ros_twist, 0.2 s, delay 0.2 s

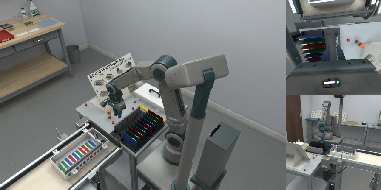R 447 83 162, 0 0 -100, 100 3 0, 22. Base. Camera -283 635 1090, 52 -56 -65, -73 -68 -1

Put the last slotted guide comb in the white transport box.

twist: {linear: {x: 0.034, y: -0.163, z: -0.086}, angular: {x: 0.00, y: 0.00, z: 0.00}}
gripper: {position: 0.025}
cmd_vel: {linear: {x: 0.000, y: 0.000}, angular: {z: 0.00}}
